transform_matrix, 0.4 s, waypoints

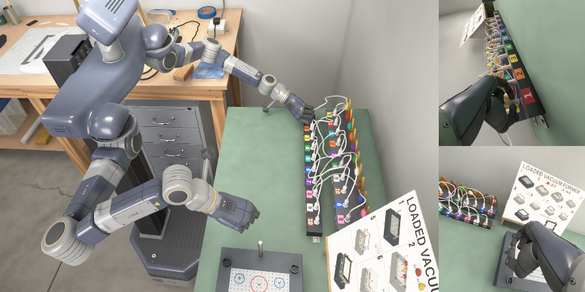R 442 -352 258, 5 26 -97, 98 -17 0, 0, tips 18 36 106, 18 57 108, 6 44 75, -10 40 66, -22 39 60. L 665 249 52, 87 16 -46, -22 97 -7, 1, tips 17 -34 107, 22 -55 109, 6 -45 62, -10 -43 56, -22 -42 51. Base. Camera 537 -780 1032, -19 64 -74, 98 16 -11
right matrix: 0.168 0.985 0.045 0.442 0.950 -0.174 0.258 -0.352 0.262 0.000 -0.965 0.258; gripper: 0.000; thumb: 0.018 0.036 0.106; index: 0.018 0.057 0.108; middle: 0.006 0.044 0.075; ring: -0.010 0.040 0.066; little: -0.022 0.039 0.060
left matrix: -0.434 -0.220 0.874 0.665 -0.164 0.973 0.163 0.249 -0.886 -0.072 -0.458 0.052; gripper: 0.001; thumb: 0.017 -0.034 0.107; index: 0.022 -0.055 0.109; middle: 0.006 -0.045 0.062; ring: -0.010 -0.043 0.056; little: -0.022 -0.042 0.051
base: 0.000 0.000 0.000

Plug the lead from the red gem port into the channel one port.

right matrix: 0.168 0.985 0.046 0.442 0.951 -0.174 0.257 -0.352 0.261 0.000 -0.965 0.258; middle: 0.007 0.043 0.074; ring: -0.010 0.040 0.065; little: -0.021 0.039 0.060
left matrix: -0.435 -0.220 0.873 0.665 -0.163 0.973 0.164 0.250 -0.885 -0.071 -0.459 0.051; gripper: 0.000; thumb: 0.019 -0.045 0.101; index: 0.021 -0.042 0.101; middle: 0.006 -0.045 0.063; ring: -0.010 -0.044 0.056; little: -0.021 -0.042 0.051
